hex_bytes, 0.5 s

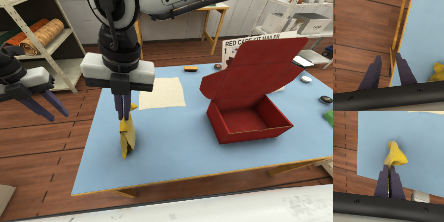R -125 285 211, -23 97 -3, 96 24 13, 4. L -394 354 262, 0 100 0, 89 0 46, 36. Base. Head -6 52. Camera 488, 0 78 62, 100 0 0

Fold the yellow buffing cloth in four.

7DBB2098A702802800FDE6A793188980C81368DB7E800800800800800
